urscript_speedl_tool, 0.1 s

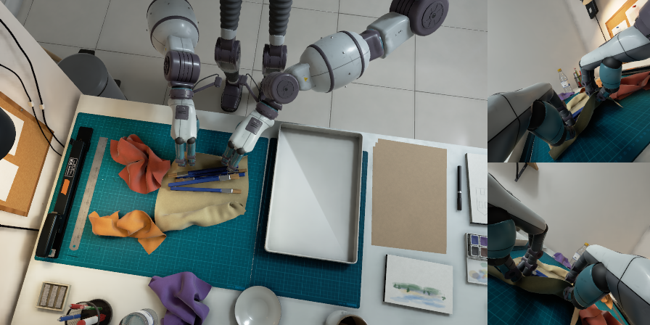R -147 980 309, -2 84 -55, -2 -55 -84, 0, tips 21 51 151, 29 66 154, 6 65 153. L -33 999 311, -37 85 -37, 33 50 80, 0, tips 21 -47 153, 30 -66 155, 6 -66 154. Base. Camera 1038, 1 96 29, 100 -1 0

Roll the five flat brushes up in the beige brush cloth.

speedl(in_tool([0.000, 0.000, 0.000, 0.00, 0.00, 0.00]), a=5) # right
rq_move(255) # right
set_thumb([0.000, 0.000, 0.000]) # right
set_index([0.000, 0.000, 0.000]) # right
set_middle([0.000, 0.000, 0.000]) # right
speedl(in_tool([0.000, 0.000, 0.000, 0.00, 0.00, 0.00]), a=5) # left
rq_move(255) # left
set_thumb([0.001, -0.009, 0.001]) # left
set_index([0.000, 0.000, 0.000]) # left
set_middle([0.000, 0.015, 0.000]) # left
set_base([0.000, 0.000, 0.00])
